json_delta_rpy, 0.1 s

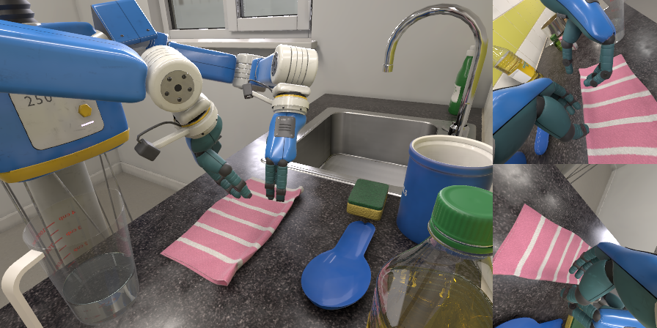R 560 95 104, 60 24 -76, -77 45 -46, 32, tips 15 23 125, 21 70 125, 4 70 125. L 576 176 77, -13 6 -99, -52 85 12, 32, tips 15 -23 124, 21 -70 125, 4 -70 125. Camera 865 -225 384, -59 66 -46, 76 64 -6

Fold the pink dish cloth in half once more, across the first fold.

{"right": {"position": {"x": -11.2, "y": 2.4, "z": -4.9}, "rotation": {"roll": 1.0, "pitch": 5.8, "yaw": -8.5}}, "left": {"position": {"x": -0.2, "y": -5.0, "z": -2.3}, "rotation": {"roll": -0.8, "pitch": -0.7, "yaw": -3.1}}}
